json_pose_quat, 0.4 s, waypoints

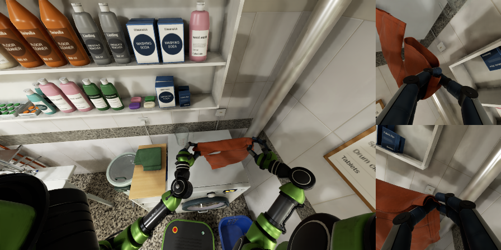R 512 -305 1284, 98 15 -12, 19 -84 50, 0, tips 0 -9 143, 12 3 146, -12 2 145. L 483 -8 1238, 85 -42 -33, 53 63 56, 0, tips 0 3 144, 12 -2 147, -12 -5 147. Base. Head 5 48. Camera 111 6 1823, 66 6 -74, 9 -100 0
{"right": {"position": [0.512, -0.305, 1.284], "rotation": [0.124, 0.705, 0.252, 0.651], "gripper": 0.000, "thumb": [0.000, -0.009, 0.143], "index": [0.012, 0.003, 0.146], "middle": [-0.012, 0.002, 0.145]}, "left": {"position": [0.483, -0.008, 1.238], "rotation": [0.578, 0.427, 0.694, 0.051], "gripper": 0.000, "thumb": [0.000, 0.003, 0.144], "index": [0.012, -0.002, 0.147], "middle": [-0.012, -0.005, 0.147]}, "base": [0.000, 0.000, 0.000], "head": [0.086, 0.839]}

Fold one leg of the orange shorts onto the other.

{"right": {"position": [0.482, -0.336, 1.253], "rotation": [0.081, 0.747, 0.153, 0.642], "thumb": [0.000, 0.018, 0.127], "index": [0.012, -0.021, 0.131], "middle": [-0.012, -0.019, 0.133]}, "left": {"position": [0.446, -0.034, 1.267], "rotation": [0.522, 0.442, 0.727, 0.061], "thumb": [0.000, -0.027, 0.124], "index": [0.012, 0.025, 0.131], "middle": [-0.012, 0.021, 0.131]}}
